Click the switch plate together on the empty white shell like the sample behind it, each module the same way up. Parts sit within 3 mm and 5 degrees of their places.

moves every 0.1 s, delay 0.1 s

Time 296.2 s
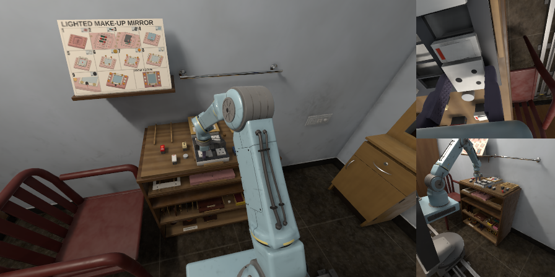C540 R495651391500600501521501402044e523548334 E489540

R500517500
hold
hold
R500508500
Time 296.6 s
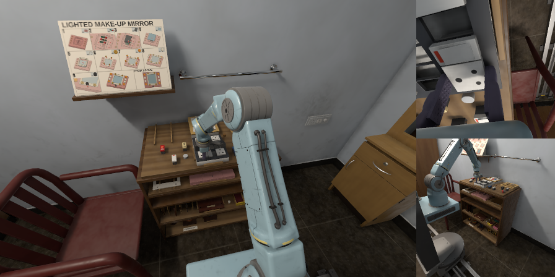C540 R495651392500600502521502402044e522548335 E489540

R500500500498500500510
R500499500498500500509
hold
R500499500
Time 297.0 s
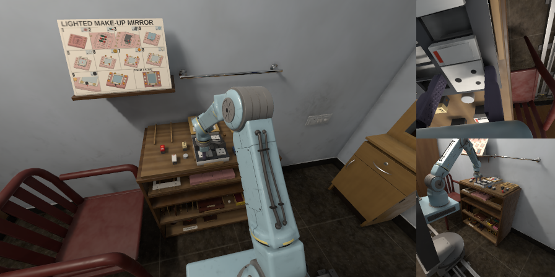C540 R495651391500600500521500402053e523548334 E489540

R500498500
R500494500
R499490500
R489486499
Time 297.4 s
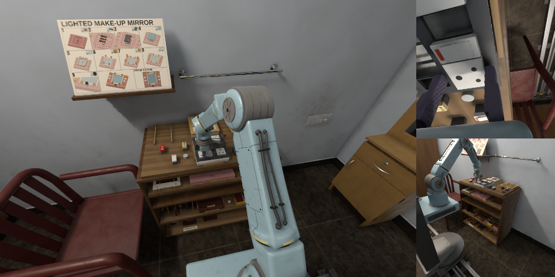C540 R495649391500600500521500402053e523547333 E489540

R476486497
R464492495
R456499494
R452503494
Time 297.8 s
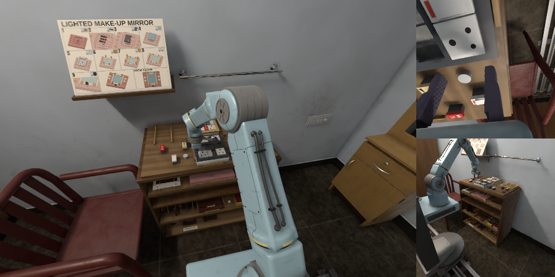C540 R481645389500600500521500402053e516548332 E489540

R453503493
R458503494
R464503495500501500500
R475502497
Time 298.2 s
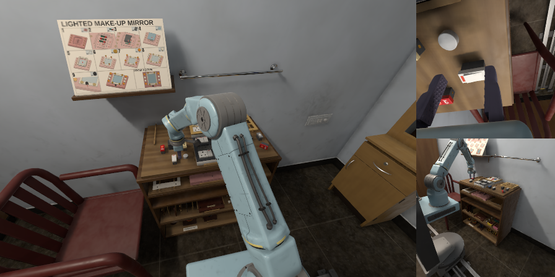C540 R461646386500600500521500402053e506553332 E489540

R484501498
R493500499
hold
hold
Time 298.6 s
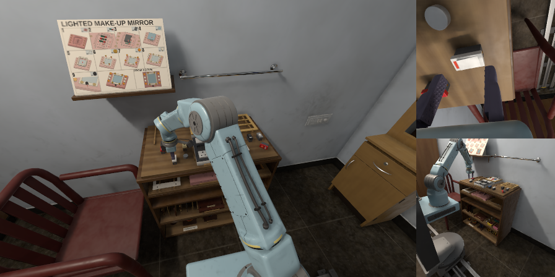C540 R458647386500600500520500402053e503554332 E489540

hold
R500509501
R500517502
R500518502
R500514501
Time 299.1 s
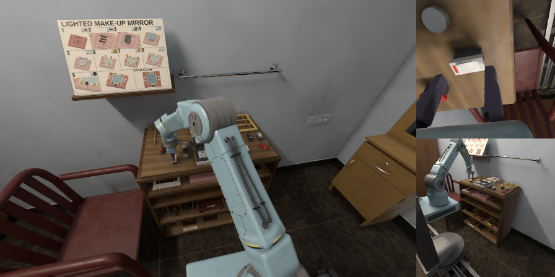C540 R458651387500600500520500402053e502556334 E489540

hold
R500502501
hold
R500501500500499500482
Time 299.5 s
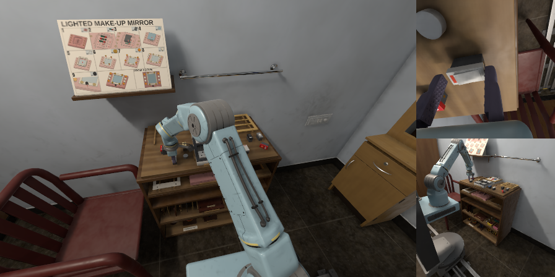C540 R458654387500600500520500402053e502557335 E489540

hold
hold
hold
hold
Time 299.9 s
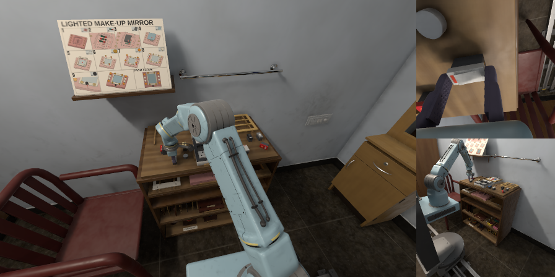C540 R458654387500600500521500402044e502557335 E489540

hold
hold
hold
R501494501
R505488502
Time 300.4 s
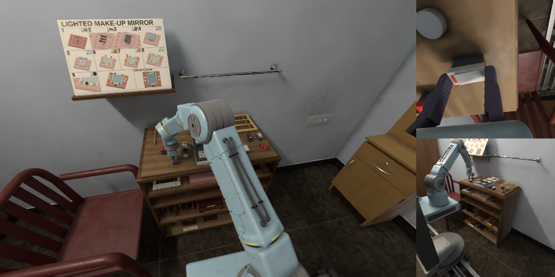C540 R458654387500600500521500402044e502557335 E489540

R515482507
R526479513
R535478518
R540480520
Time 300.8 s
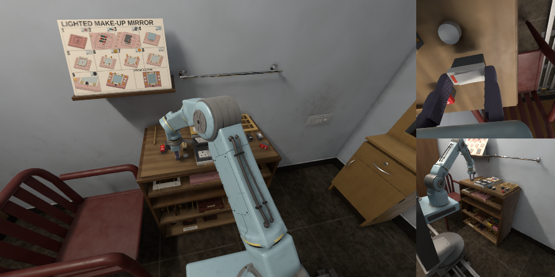C540 R468645392500600500521500402044e509553334 E489540

R543483522e522493502
R544487522
R541493521
R537498519
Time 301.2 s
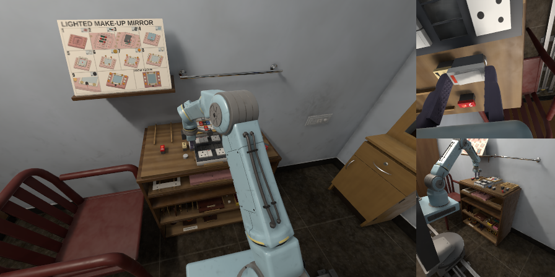C540 R485639400500600500521500402044e519551336 E489540

R526502513
R516502508
R507501504
hold
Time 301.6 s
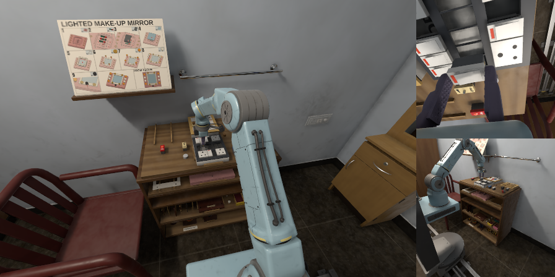C540 R495639405500600500521500402044e523552338 E489540

hold
R500509500
R500517500500500501500
R500519500
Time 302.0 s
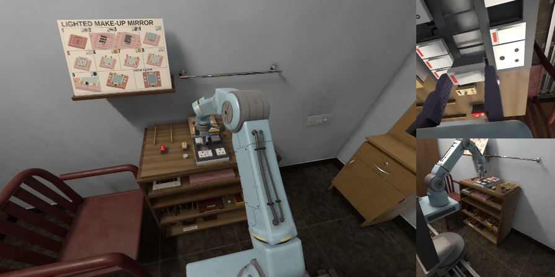C540 R495642406500600500521500402044e523553339 E489540

R500516500
R500510500
R500504500
hold
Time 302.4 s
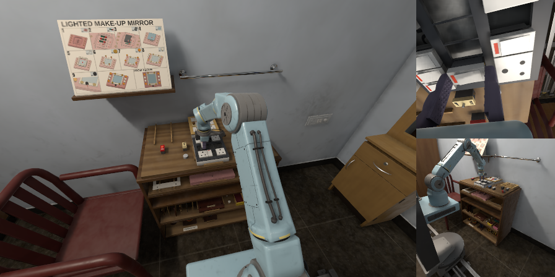C540 R495648405499600500521500402044e523555341 E489540

hold
R500503500
R500505500500500500510
R500504500500500500504
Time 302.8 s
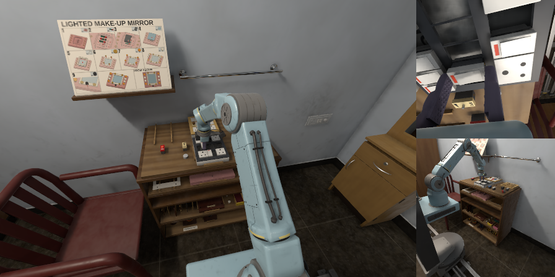C540 R495649405499600500521500402045e523556341 E489540

R500500500
R500495500
R500491500500500500460
R499493504500500500460
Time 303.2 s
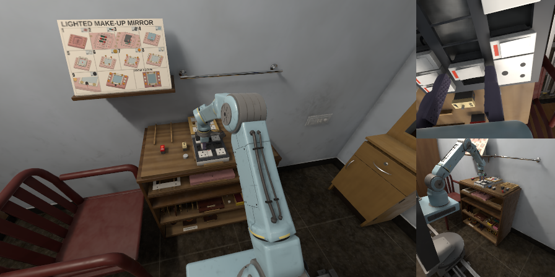C540 R495647405499600500521500402042e523555340 E489540

R498498509500500500460
R498503508
R499505505
R500509502
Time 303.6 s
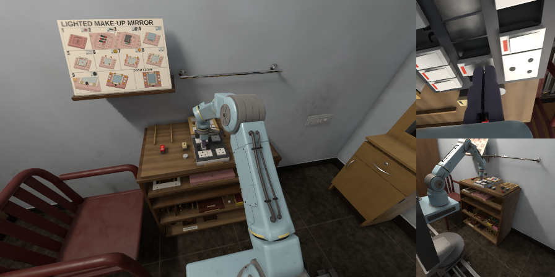C540 R495648408499600500521500402000e522557342 E489540

R500513501
R500515500
R500520500499500499500
R500521500
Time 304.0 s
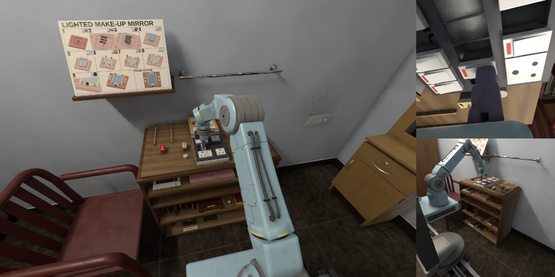C540 R494649409499600501521501402000e522558344 E489540

hold
hold
R500510500
R500501500
R497494500
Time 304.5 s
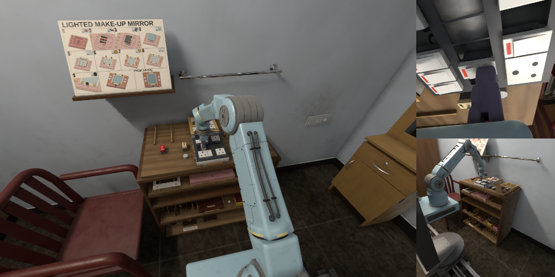C540 R494649409500600500521500402000e522558343 E489540

R491489501
R475490503
R460496504500501500540
R452502505500501500540
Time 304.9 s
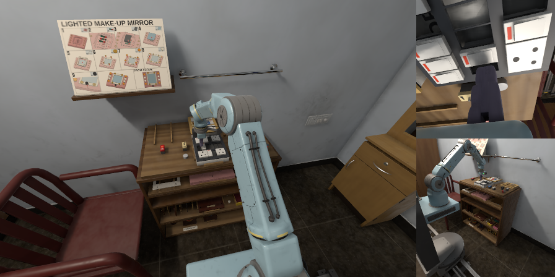C540 R487645409500600500521500402000e516560343 E489540

R453503505500500500540
R465504504500500500540
R479503503
R490501501
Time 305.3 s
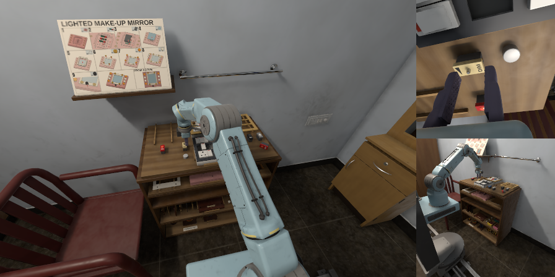C540 R470647411500600500520500402048e507567345 E489540

hold
R500500500
hold
hold
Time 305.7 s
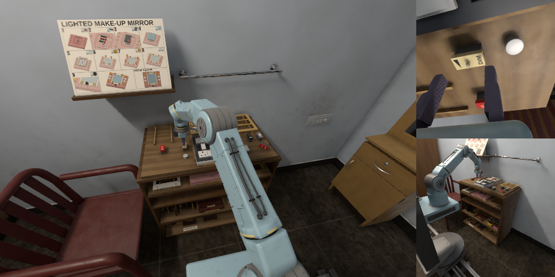C540 R468647412500600500520500402053e507568345 E489540

hold
R501507500
R501514501
R500517501
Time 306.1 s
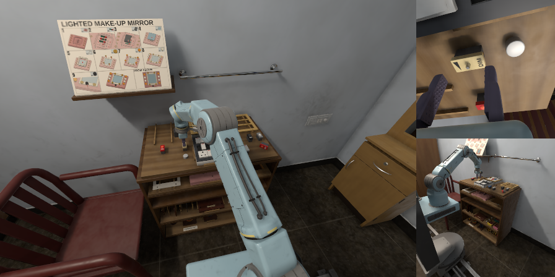C540 R469650412500600500520500402053e506569346 E489540

R500516500
R500509500
R500504501
hold
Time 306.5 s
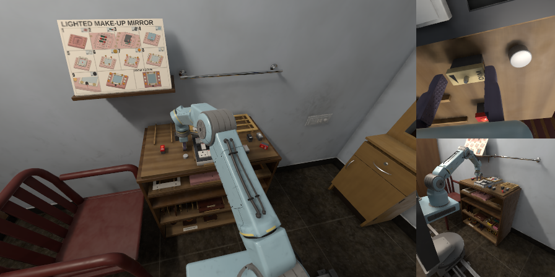C540 R468654412500600500520500402053e506571347 E489540

R500500500500500500482
hold
hold
hold
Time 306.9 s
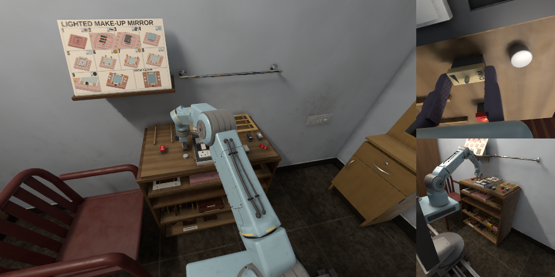C540 R468654412500600500520500402044e506571347 E489540

hold
hold
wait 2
R501496500
R503490499
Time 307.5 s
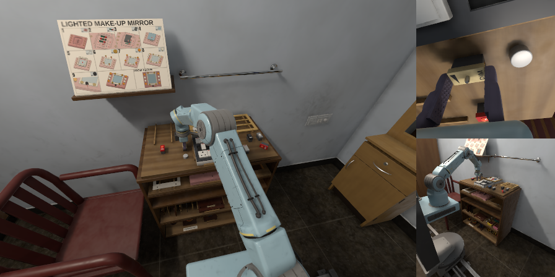C540 R469654412500600500520500402044e506570347 E489540

R509481497
R516474494
R525471491
R531473489
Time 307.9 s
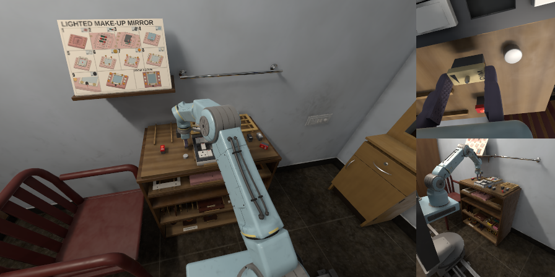C540 R474645410500600500520500402044e512562343 E489540

R533483488
R531494489
R523501492500499500500
R514502495
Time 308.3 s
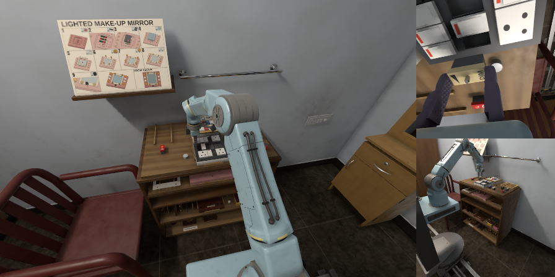C540 R487639405500600500520500402044e520553338 E489540

R506501497
hold
hold
hold
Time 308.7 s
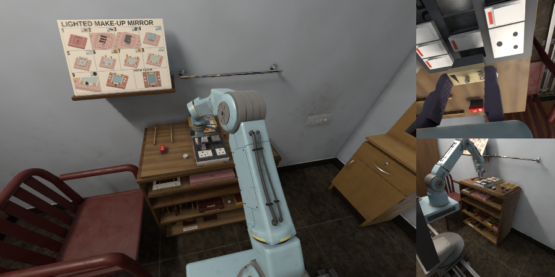C540 R489639404500600500521500402044e521552338 E489540

R501509501
R501517501
R500520501499501500500
R500516500
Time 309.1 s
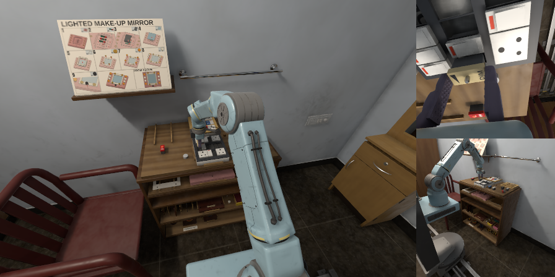C540 R490645404500600500521500402044e520555340 E489540

R500510500
hold
hold
hold
R500502500
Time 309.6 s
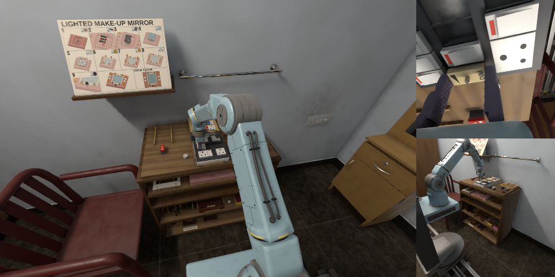C540 R490648404499600499520500402044e520556341 E489540

R500505500500500500510
R500504500500500500504
hold
R500494499
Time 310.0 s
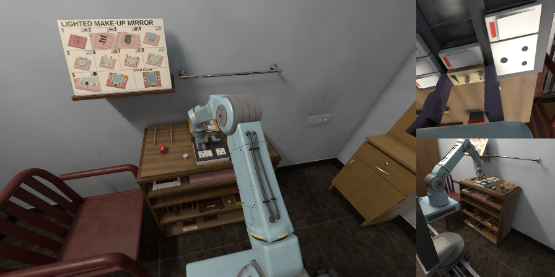C540 R490649404499600499520500402044e520556341 E489540

R500490500500500500490
R499492505500500500490
R498499510500500500490
R497503512
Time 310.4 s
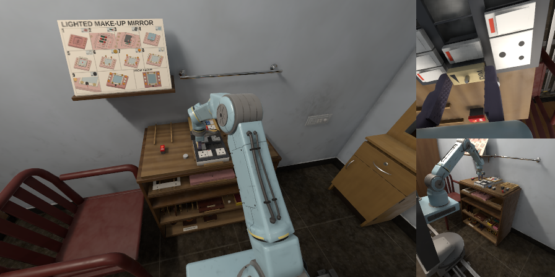C540 R489646405500600498520498402044e520557342 E489540

R498507513503499500500
R498512511
R499517509
R499519508
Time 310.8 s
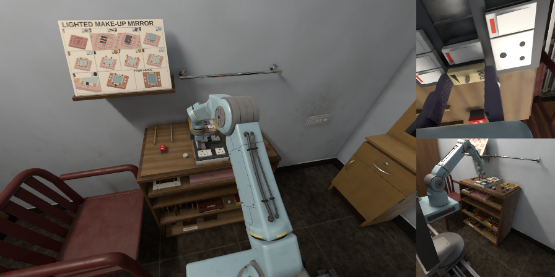C540 R489648407500600498520498402044e519559343 E489540

R500518507
R500513506
R500513506
hold
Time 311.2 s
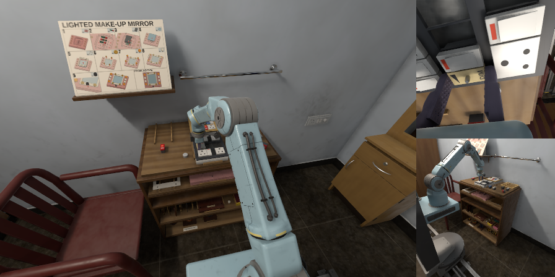C540 R489651407500600499520499402044e519559344 E489540

hold
R500503506501499500510
R500494506501499500503
R499488506
R497485506
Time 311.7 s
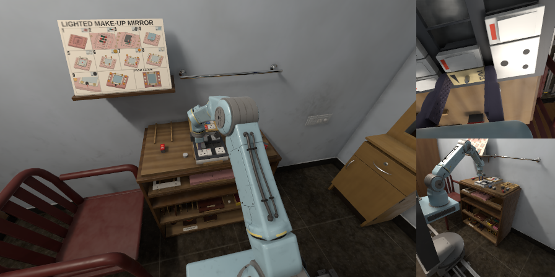C540 R489649407500600498520498402046e519558343 E489540

R485486505
R470487504503499500505
R455493500
R446499499
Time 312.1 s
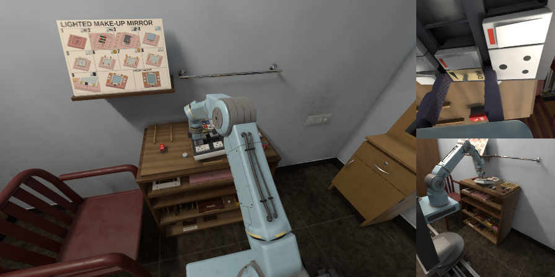C540 R482644407502600498519498402047e513560342 E489540

R443504497
R443507495500498503500
R451504498
R452504497
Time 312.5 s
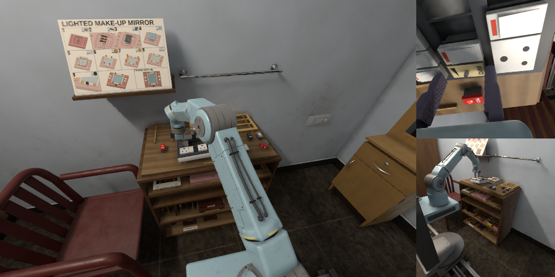C540 R457645407500600500520500402053e500568343 E489540

R454505497
R462502498
R474502499
R483502499
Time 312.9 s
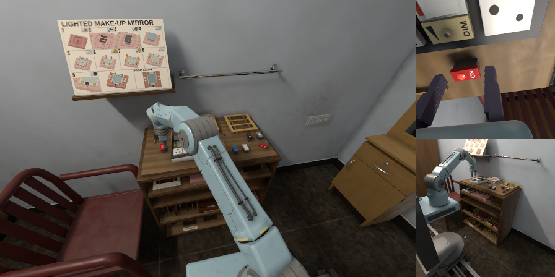C540 R442647406500600500521500402053e490578343 E489540

R492500499
hold
hold
hold
